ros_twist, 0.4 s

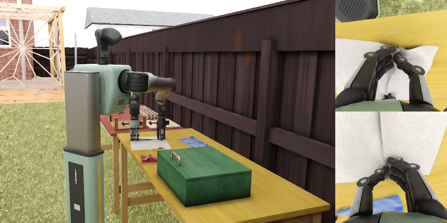R 625 -27 20, 5 3 -100, 74 67 6, 2, tips 0 -14 146, 23 0 146, 0 5 148, -23 1 146. L 486 119 19, -2 0 -100, 75 66 -2, 0, tips 0 12 145, 23 2 146, 0 -5 147, -23 2 145. Base. Camera -1278 -1286 634, 83 53 -18, 54 -84 1

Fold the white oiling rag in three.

right_twist: {linear: {x: -0.003, y: -0.004, z: 0.014}, angular: {x: 0.00, y: 0.00, z: 0.00}}
right_gripper: {position: 0.000}
right_thumb: {thumb_x: 0.000, thumb_y: 0.003, thumb_z: -0.001}
right_index: {index_x: 0.000, index_y: 0.000, index_z: 0.000}
right_middle: {middle_x: 0.000, middle_y: -0.002, middle_z: -0.001}
right_ring: {ring_x: 0.000, ring_y: 0.000, ring_z: 0.000}
left_twist: {linear: {x: -0.004, y: -0.003, z: 0.015}, angular: {x: 0.00, y: -0.01, z: 0.00}}
left_gripper: {position: 0.000}
left_thumb: {thumb_x: 0.000, thumb_y: 0.000, thumb_z: 0.000}
left_index: {index_x: 0.000, index_y: 0.000, index_z: 0.000}
left_middle: {middle_x: 0.000, middle_y: 0.000, middle_z: 0.000}
left_ring: {ring_x: 0.000, ring_y: 0.000, ring_z: 0.000}
cmd_vel: {linear: {x: 0.000, y: 0.000}, angular: {z: 0.000}}
